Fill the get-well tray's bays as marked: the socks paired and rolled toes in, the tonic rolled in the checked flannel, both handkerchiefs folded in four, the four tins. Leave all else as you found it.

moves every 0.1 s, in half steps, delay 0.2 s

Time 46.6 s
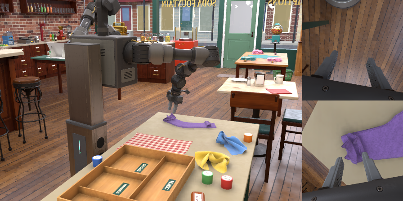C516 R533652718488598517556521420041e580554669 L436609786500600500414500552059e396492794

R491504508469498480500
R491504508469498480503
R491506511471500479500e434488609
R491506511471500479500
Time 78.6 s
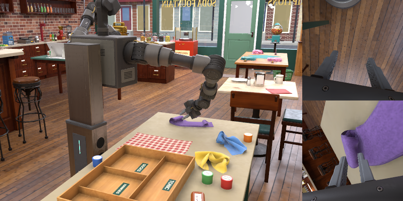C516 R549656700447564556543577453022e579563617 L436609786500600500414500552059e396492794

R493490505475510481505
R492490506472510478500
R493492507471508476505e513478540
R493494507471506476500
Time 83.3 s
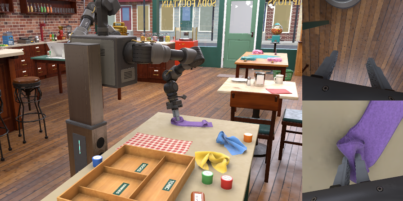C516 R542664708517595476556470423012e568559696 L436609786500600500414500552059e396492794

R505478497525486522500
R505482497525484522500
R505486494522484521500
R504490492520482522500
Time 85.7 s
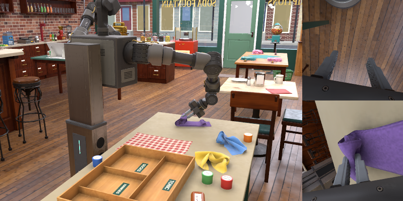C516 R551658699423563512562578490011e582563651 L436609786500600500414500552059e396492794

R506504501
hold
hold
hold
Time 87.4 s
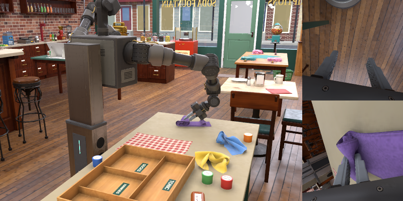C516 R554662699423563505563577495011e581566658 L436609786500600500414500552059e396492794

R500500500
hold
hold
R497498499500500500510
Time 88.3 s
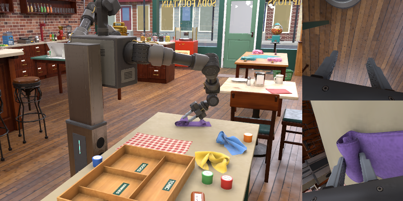C516 R553661699423564505564577496028e581565658 L436609786500600500414500552059e396492794

R514488500
R519482499
R526478499e502496503
R528476498
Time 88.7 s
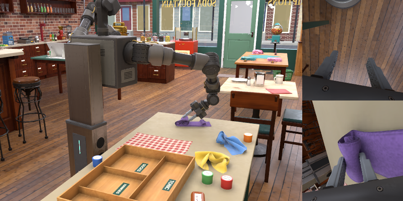C516 R555659699423564505564577496028e581563658 L436609786500600500414500552059e396492794

R523478498
R518484497
R510492500
hold
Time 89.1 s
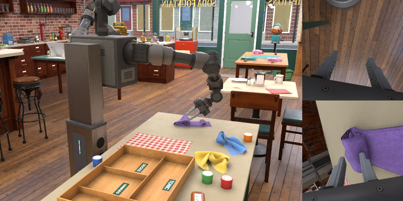C516 R560655699423564505564577496028e582562658 L436609786500600500414500552059e396492794

hold
hold
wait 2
R500498500500500493504
R502494499499500484511
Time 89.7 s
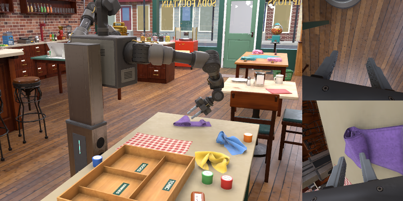C516 R561654699423564505564577496028e582562659 L436609786500600500414500552059e396492794

R502490499497500475500
R500490500498500470507
R500492500498500465500
R500492500498498465506
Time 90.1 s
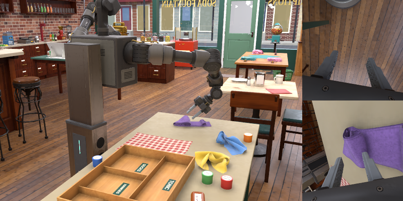C516 R561653699430571504571570495039e583558655 L436609786500600500414500552059e396492794

R498494501498498465500
R494496502499500467506
R492496503499500467500
R491498501498500465504
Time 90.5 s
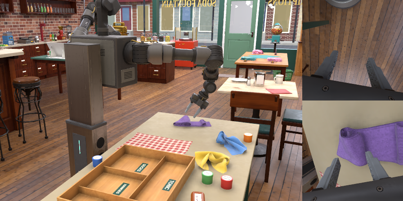C516 R561652699450586502586550495052e583553648 L436609786500600500414500552059e396492794

R490500500498500465500
R486502500498500465504
R480504502499500467500
R472504502498498465504
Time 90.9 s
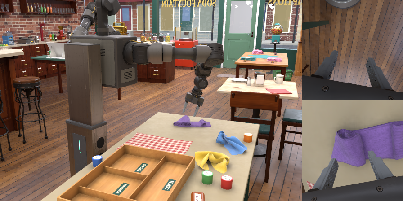C516 R559652699475597501597525494066e583550649 L436609786500600500414500552059e396492794

R464506501498498465500
R460506501498500465504e488498588
R458508502499500467500
R458510502499500467500
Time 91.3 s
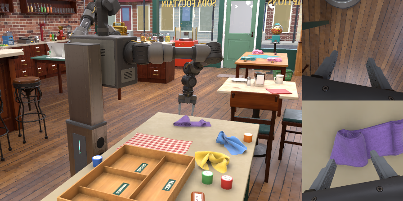C516 R553653699500600500600500494074e582550661 L436609786500600500414500552059e396492794

R462520502499500474500
R474530501499500481500
R492542498499500488500
R506548498
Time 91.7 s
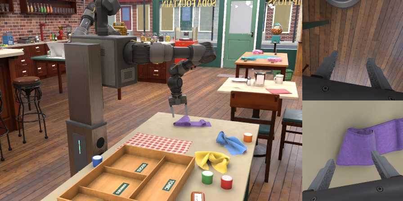C516 R545655700519598499598481494074e577552678 L436609786500600500414500552059e396492794

R510540498
R510528498
R504514499
hold
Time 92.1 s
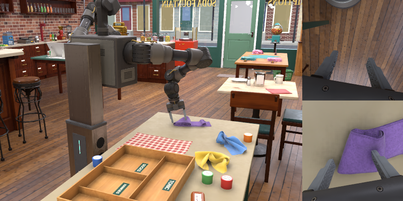C516 R545664700524597499597476494074e574560683 L436609786500600500414500552059e396492794

R500500500500500500503
R500500500500500500503
hold
hold
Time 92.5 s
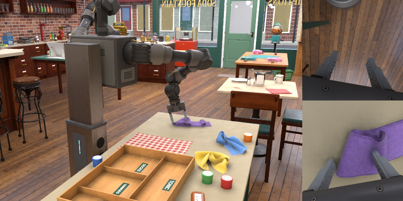C516 R546665700524597499597476494074e575561682 L436609786500600500414500552059e396492794

hold
hold
hold
R503500501500500500488
R507500500500500500476
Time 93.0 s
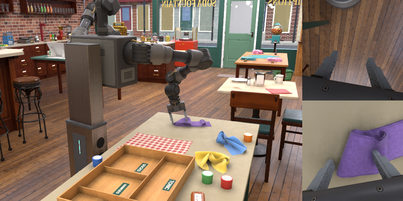C516 R546665700524597499597476494077e575561682 L436609786500600500414500552059e396492794

R510498500
R510498500500500500490
R512498499
R510498498500500500490
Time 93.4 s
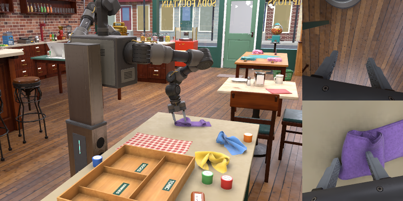C516 R548665700524597499597476495043e575561681 L436609786500600500414500552059e396492794

R510498500500500500490
R510498500500500500490e506504484
R510498500500500500490e509502482
R510500498500500500490
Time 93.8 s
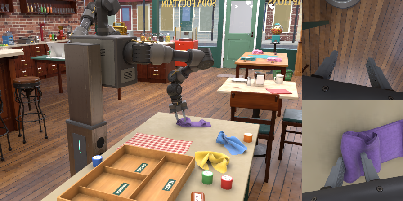C516 R549665700524597499597476495026e576560679 L436609786500600500414500552059e396492794

R509500499500500500490
R509498499500500500494
hold
R503500501
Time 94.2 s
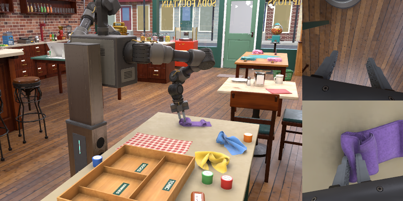C516 R552664699524597499597476495010e577560676 L436609786500600500414500552059e397492794

hold
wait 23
R502494499500500507500
R504488499499500513500
R507480500502500520500
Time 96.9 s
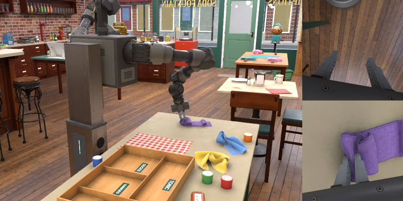C516 R552664700524597499597476495010e578560674 L436609786500600500414500552059e397492794

R509476499501500526500
R512476499503500532500
R512482499502500535500
R514486500502500535500
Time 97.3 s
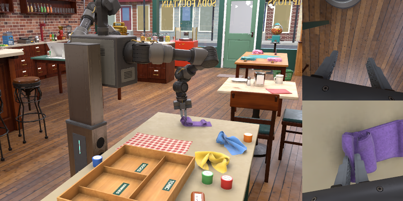C516 R553660699508600499600492495010e582555661 L436609786500600500414500552059e397492794

R517490500501500536500
R519490499502500538500
R519490499502502538500
R519492499502502535500
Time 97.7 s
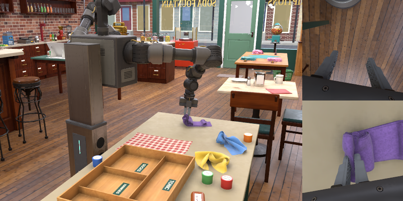C516 R557657699483599500598517495009e583554650 L436609786500600500414500552059e397492794

R519494499502500535500
R519498499502500535500
R519500499501500536500
R517504500501500536500
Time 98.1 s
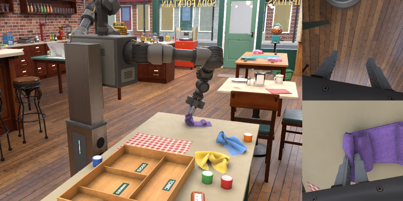C516 R560656699462592502592538495009e583555648 L436609786500600500414500552059e397492794

R517504500502500535500
R518508497502500535496
R520510498502500535509
R520514498502500530500
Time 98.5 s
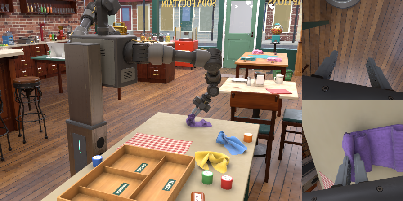C516 R564657699437578503578563495009e582560656 L436609786500600500414500552059e397492794

R520514501502500523500
R513514501500500517500
R508510502500500510500
R504506499501500504500
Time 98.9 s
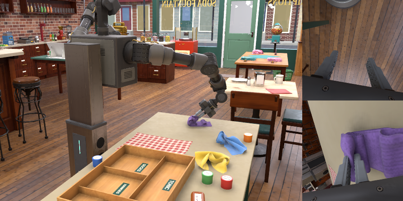C516 R568659698424565504565576496010e579567666 L436609786500600500414500552059e397492794

hold
hold
hold
R504500499499500498507
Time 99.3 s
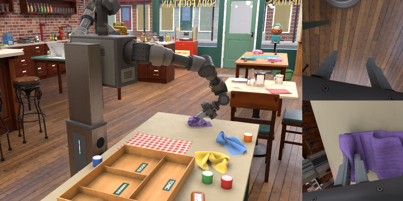C516 R570660699421561504561579497010e577570671 L436609786500600500414500552059e397492794

R510500500499500498505
R514502500501500497500
R519504499499500496500
R520504498500500493500
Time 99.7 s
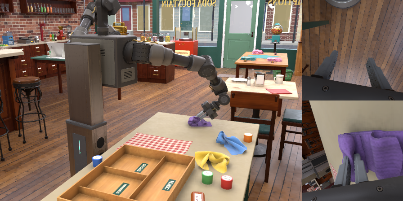C516 R571660698421562504561579496009e577570672 L436609786500600500414500552059e397492794

R523504498500500493500
R523504498500500490500
R522504500499500488500
R519502499500500490500
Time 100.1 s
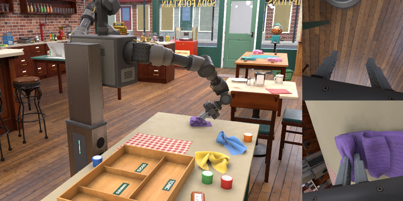C516 R575661698424565504565576496009e576570673 L436609786500600500414500552059e397492794

R513502498500500493500
R507502500499500496500
hold
hold
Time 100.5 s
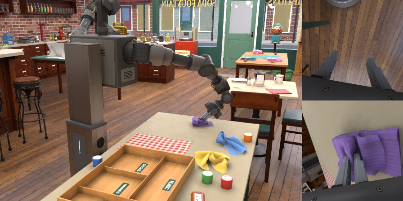C516 R579662698429570504570571496009e577569673 L436609786500600500414500552059e397492794

hold
R497496499500500500510
R493494500500500500517
R491492501
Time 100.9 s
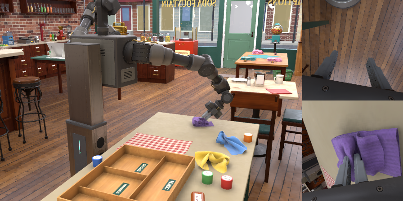C516 R579662698429570504570571496009e577569672 L436609786500600500414500552059e397492794

R493492500
R499492498
R506492498
R514486500
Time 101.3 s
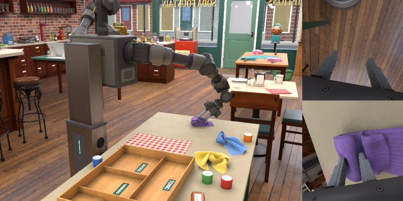C516 R577660698429570504570571496026e578567671 L436609786500600500414500552059e397492794

R520480501
R526474499
R526472499
R523474498
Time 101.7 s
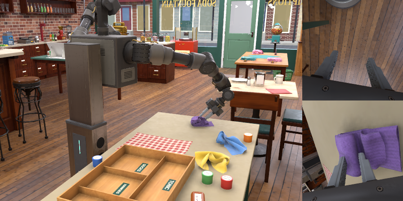C516 R581657698429570504570571496026e578565673 L436609786500600500414500552059e397492794

R516482499e497500517
R509490499e494508512
Re496506508
hold
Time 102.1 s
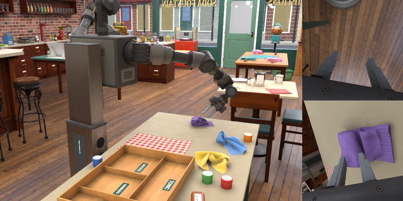C516 R585653698429570504570571496026e577564675 L436609786500600500414500552059e397492794

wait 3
R500500500
hold
hold
R497498499499500491506
R496496501500500483515
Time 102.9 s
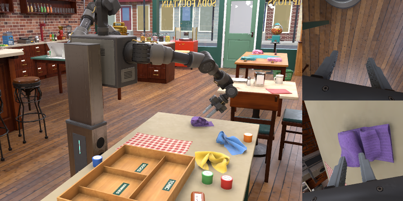C516 R585653698429570504570571496026e577565676 L436609786500600500414500552059e397492794

R492490498499500474500
R490488500497500468511
R488486501498500462500
R488488504498500462506
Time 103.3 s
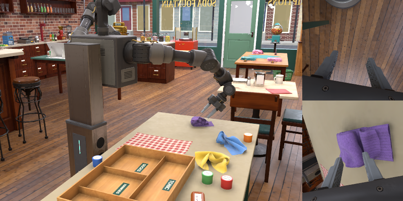C516 R584652698439579503579561495047e581557663 L436609786500600500414500552059e397492794

R488492504498500462500
R483498504498500462504
R480502502498500462500
R477504502499500464504
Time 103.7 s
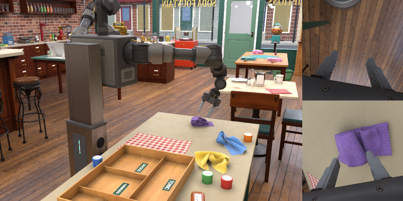C516 R582650698459591502591541494055e583552651 L436609786500600500414500552059e397492794

R477504502499500464500
R474504501498500462503
R471506501497500463500
R471506501498498465503
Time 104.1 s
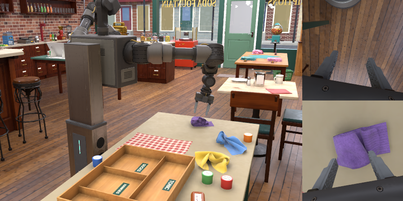C516 R577651699488599501599512494066e584550646 L436609786500600500414500552059e397492794

R470508502498498465500
R471512501498500465500
R477526502499500471500
R488538501499500481500
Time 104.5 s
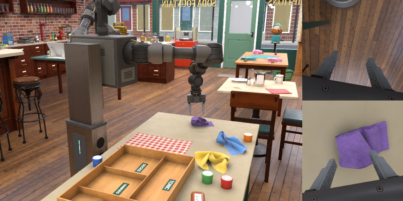C516 R571652699514599499599486495069e583552655 L436609786500600500414500552059e397492794

R502550499499500491500
R510552498
R513544498
R510530498
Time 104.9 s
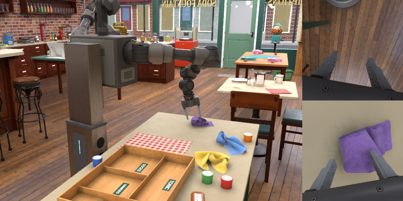C516 R569659699525597498597475494069e582556661 L436609786500600500414500552059e397492794

R504514499
hold
hold
hold
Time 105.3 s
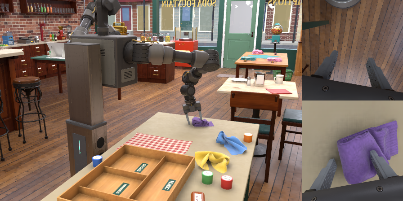C516 R571665699525597498597475495069e581561661 L436609786500600500414500552059e397492794

R503500501500500500490
R504500499500500500479
R507500500
R504498499500500500482
R504498499
